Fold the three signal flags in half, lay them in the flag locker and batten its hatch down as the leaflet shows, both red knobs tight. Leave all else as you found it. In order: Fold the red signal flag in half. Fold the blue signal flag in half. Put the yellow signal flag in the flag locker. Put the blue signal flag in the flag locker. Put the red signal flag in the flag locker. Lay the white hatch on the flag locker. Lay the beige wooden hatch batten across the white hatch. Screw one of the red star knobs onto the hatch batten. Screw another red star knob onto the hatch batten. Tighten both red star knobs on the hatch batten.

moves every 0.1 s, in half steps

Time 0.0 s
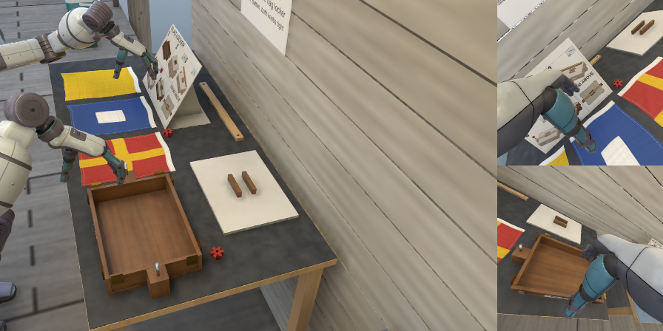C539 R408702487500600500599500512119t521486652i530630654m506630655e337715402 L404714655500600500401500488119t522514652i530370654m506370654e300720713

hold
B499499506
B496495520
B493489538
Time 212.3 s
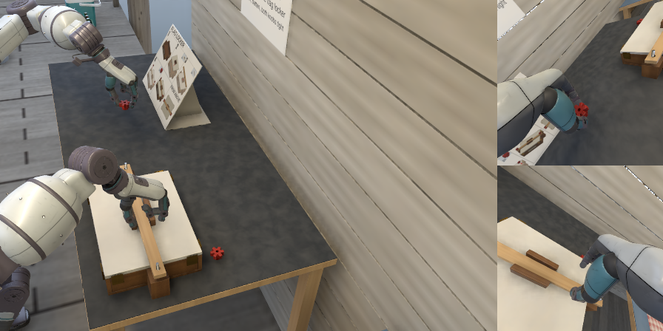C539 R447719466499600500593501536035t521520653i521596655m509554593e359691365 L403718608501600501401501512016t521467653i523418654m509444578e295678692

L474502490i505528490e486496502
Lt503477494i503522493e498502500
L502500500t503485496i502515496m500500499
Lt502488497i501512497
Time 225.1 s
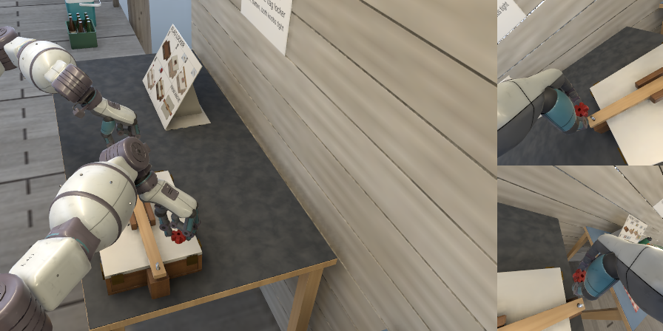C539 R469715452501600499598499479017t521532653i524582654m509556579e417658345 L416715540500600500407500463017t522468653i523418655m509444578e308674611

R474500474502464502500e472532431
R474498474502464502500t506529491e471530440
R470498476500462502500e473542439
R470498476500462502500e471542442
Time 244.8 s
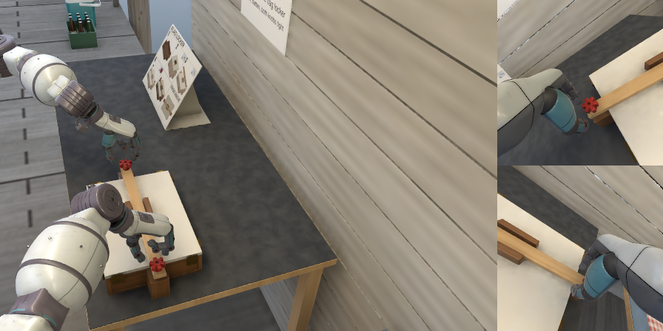C539 R453731447501600500593499537024t522527653i522589655m509554593e407678322 L413732545500600499407500463024t521473653i522411655m509446593e302682613

R504502433 L504498431e554488484
R531502435t499499500 L532500433t501501500e574486479
R549504460i498491499 L549502460e564492480
R548502499i499490499 L546502499i501508499e533496489
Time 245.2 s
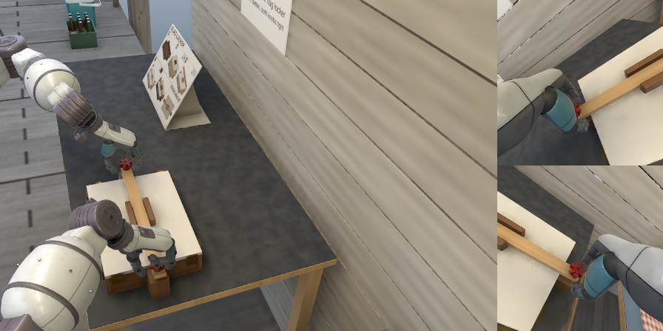C539 R457731435500600501593499537025t522527653i522591655m509554593e400681314 L418732534500600500407500463025t521473653i522409655m509446593e314681610

R527498545i500496500 L525498545i500502500
R498498569i500499500 L496502571
R467500564i500501500 L467504565
R450500542t509508500 L452502544t493492499
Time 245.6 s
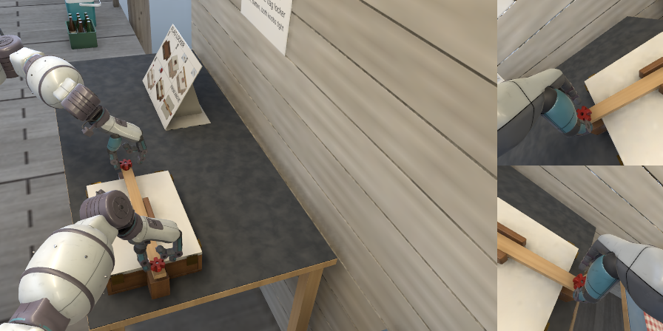C539 R459731443500600500593500537031t514519653i522588655m509554593e407679322 L419731542499600500407499463032t527481654i522411655m509446593e307682612

R453500499t508509499i500501500 L455502499t495492499
R471500456t502502500e466504461 L471500456t499498500e506490499
R504502433e456508452 L504498431t501500500
R533502435t499499500 L532498433i500501500
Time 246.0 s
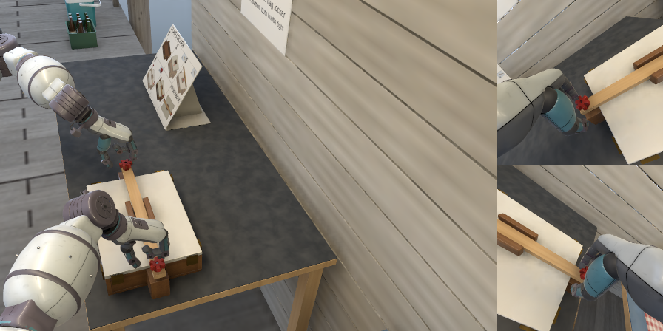C539 R452731441501600501592499538026t523527653i525593655m509554593e403679317 L412731539501600500407500462027t520473653i521404655m509446593e306681612

R554504458t499499500i498496500 L549500462t501501500i501508499
R558504483i496495499 L550500497i501509499
R532502526i496494499 L528500536i500504499
R499498565i499499499e544480552 L497500565i500500501e452504515
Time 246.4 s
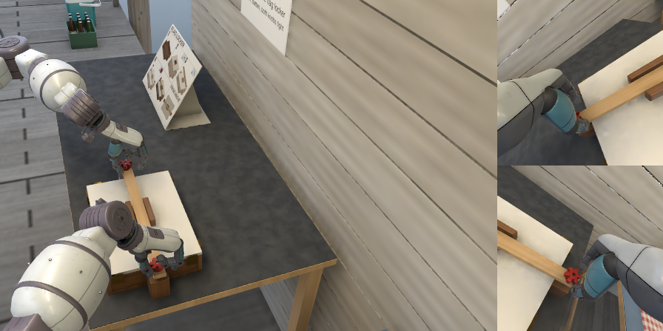C539 R461732437500600501593500537026t520525653i522589655m509554593e403680317 L422732536499600500407499463025t522474653i522412654m509446593e314681610

R466496568 L466500568i500499500
R448498548t509507500i500501500 L448502548t492495499i500499500
R454500503t510509500 L452502503t490492499
R472502458t502503500 L472502458t497497500
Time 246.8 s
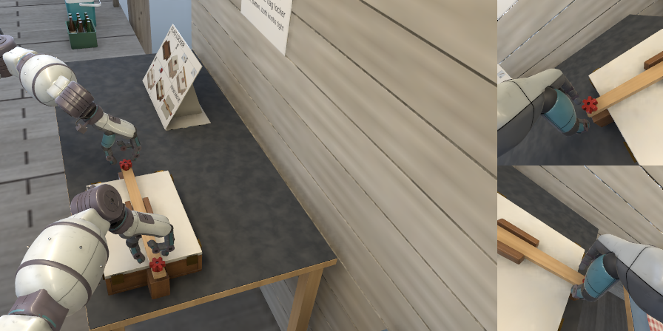C539 R453731447501600500593499538025t522527653i522589654m509554593e407678322 L413732545500600499407500463025t521474653i522411655m509446593e302682613

R504502431t499500500 L506498430t500499500e554488484
R532502433 L532498431e575484477
R554504456t499499500i498494499 L550500454i501510499e567490478
R553504490i498491499 L549500493t501501500i502512499e535498489
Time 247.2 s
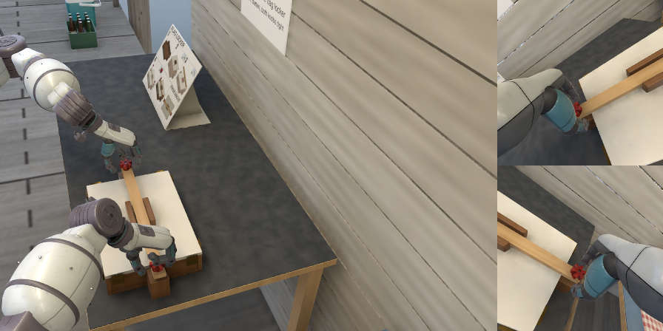C539 R457731436500600500593499538026t521527653i523592655m509554593e400681314 L418732534500600500407500463025t521473653i522409655m509446593e314680610

R526500539i499495500 L526500541i501504500e488504504
R498498569i499499500 L496504569i500500501e450512517
R470496559 L468502559i499498500e438508519
R456498533t512507501i500501500 L457502535t491497500
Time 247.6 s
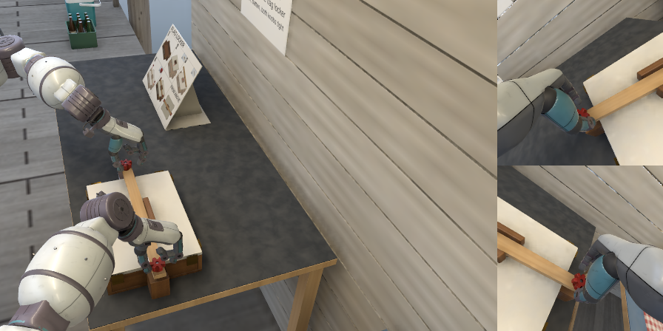C539 R459732443500600500593500537032t512520653i522589655m509554593e406679321 L419731541500600499407500463025t540474653i522411655m509446593e309681611

R477498493t512509500 L469502509
R503496467t503503500e476502473 L492500489t486497499
R513500466t499500500 L507502479t495499499
Lt499500500
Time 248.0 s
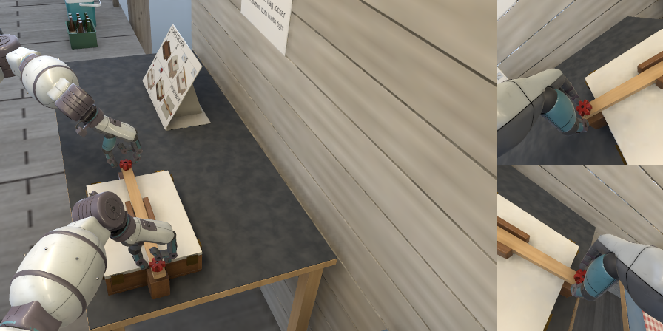C539 R456731442501600500593499537024t523528653i522589655m509554593e403679318 L415732542500600499407500463025t520473653i522411654m509446593e307681612

hold
hold
hold
hold
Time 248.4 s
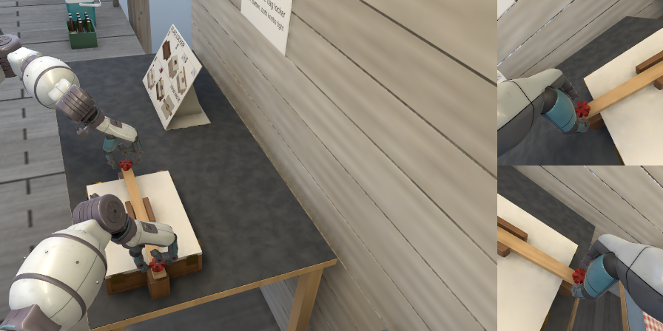C539 R457731440500600500593499537025t522527653i522590655m509554593e403680318 L416732541500600500407500463025t521473653i522411654m509446593e307681612

hold
hold
R500500498 L500500498
R500502498
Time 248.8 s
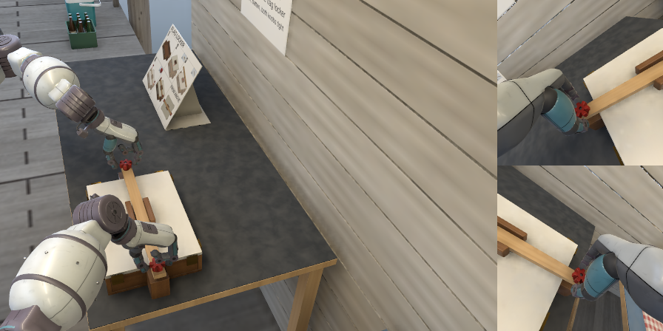C539 R457731440500600500593500537025t522527653i522590655m509554593e403680317 L416732540500600500407500463025t521473653i522411654m509446593e307681612

L502500498
hold
hold
Ri500499500
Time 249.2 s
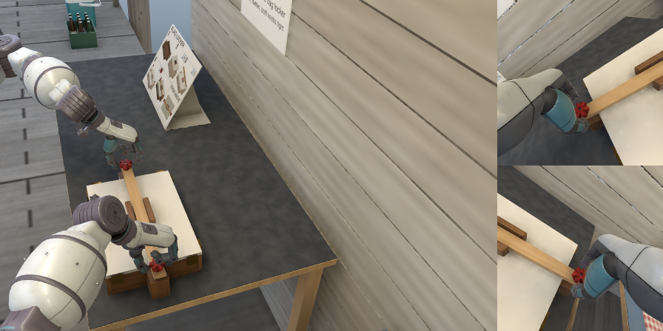C539 R457732440500600500593500537025t522527653i522590655m509554593e403680317 L416732540500600500407500463025t521473653i522411654m509446593e308681612

R502500500500488500500t500497500i499502500 L500500502500516500500t501504500i500496500
R506502499500466500500t500496500i499504500 L503500504500544500500
R508502499500462500500 L505500505500548500500t500503500
Ri500502500 L503498504500528498500
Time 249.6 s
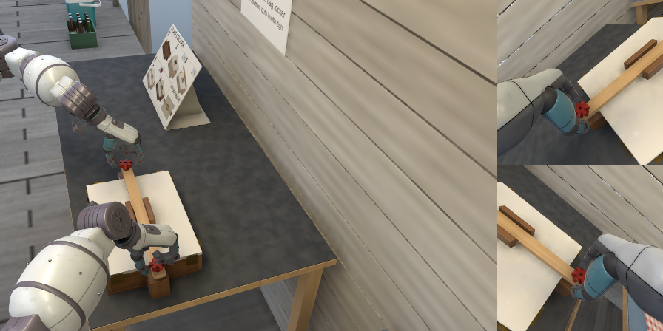C539 R458732440500600500586500551029t521524653i522592655m509554593e401681315 L417732541499600500402499482030t522477653i522407654m509446593e303683613

L502498502
hold
hold
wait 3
R498500500
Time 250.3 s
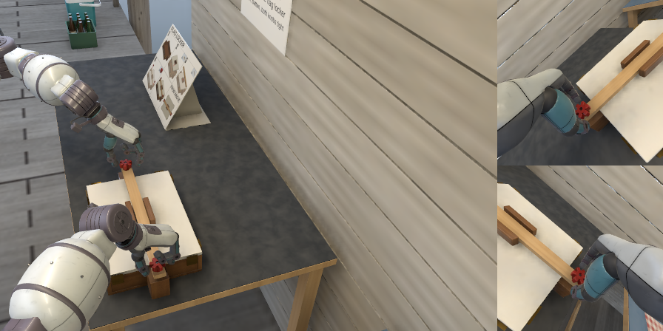C539 R458732439500600500584499555030t521523653i522593655m509554593e401682315 L417732541500600500401500489030t521477653i522407654m509446593e302684613

hold
hold
R500500502
hold
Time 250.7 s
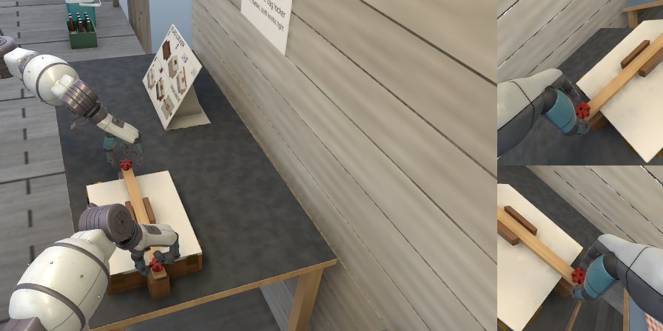C539 R458732440500600500584499555030t521523653i522593655m509554593e401682315 L417732541500600500401500489030t521477653i522407654m509446593e302684613

R500500502500498500500t500503500i500498500 Lt500497500i500501500
R497502505500494500500t500506500i501494500 L501502496t500494500i500504500
R495502507500492500500 L501502492t500494500
R497502505500494500500t500505500i501494500 Lt500495500i500504500
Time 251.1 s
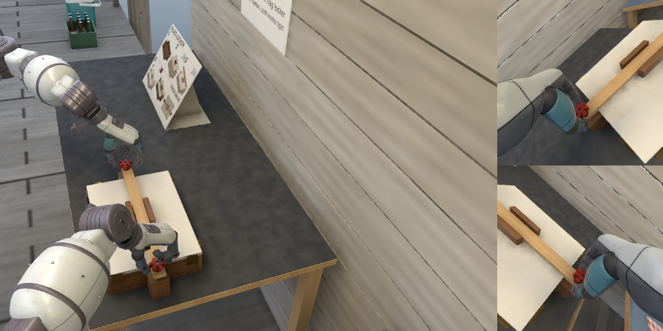C539 R457732441501600500581499558023t521528654i523588655m509554593e401682315 L417732540500600500401500489024t521472653i522410654m509446593e302684613

Rt500499500i500495500 Lt500501500i500504500
Rt500499500i500495500
Ri500495500 Li500504500
Rt501505499 Li500504501
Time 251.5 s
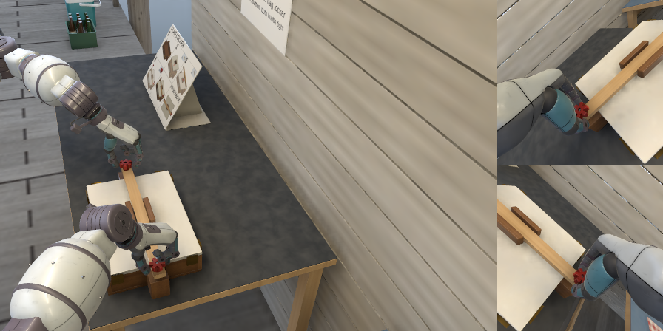C539 R457732441501600500581499558022t521527654i523584655m509554593e401682315 L417732540500600500401500489023t521473653i522414654m509446593e303684613

R500500500t501512498i501490498m500500497 L500500498
Rt501513498i502489497m500499496 Li500505500
Rt501514498i502487497 Lt500498500i500504499
Rt501514497m500500496 Lt501489498i502512497m500500498
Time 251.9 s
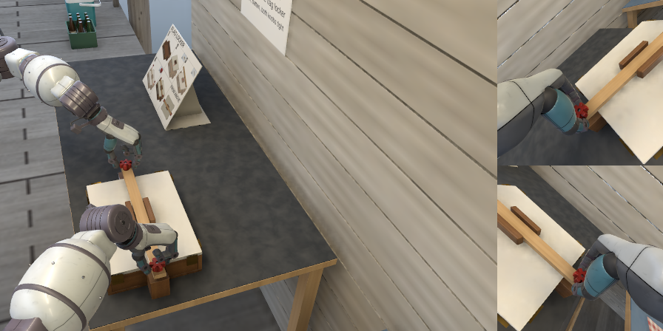C539 R457732441500600500581499558018t521529653i523582655m509553589e401682315 L417732540500600500401500489021t521473653i523417655m509446593e303684613

Rt501514497i502487497m500500496 Lt502479495i503520494m500501496
Rm500500496 Li503520494
Rt501515497i502486496m500500496 Lt501490498i502512497m500500496
Rm500500496 Lt500491498m500500496
